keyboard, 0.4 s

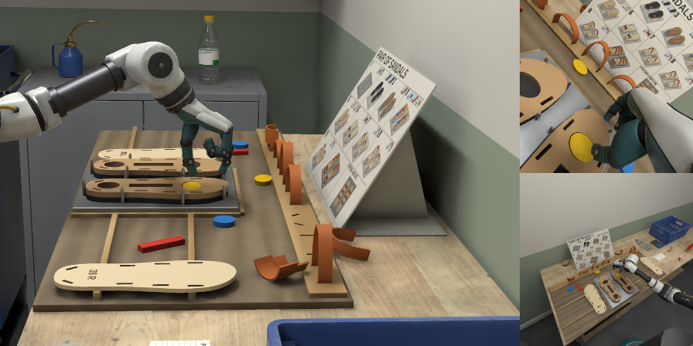R -82 443 1504, 0 100 0, 94 0 35, 26, tips 15 18 124, 15 75 125, 7 43 74, -10 40 66, -22 38 59. Base. Camera 525, 1 29 96, 100 -3 0

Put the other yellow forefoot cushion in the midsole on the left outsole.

> r12 s2 e6 j2 x1
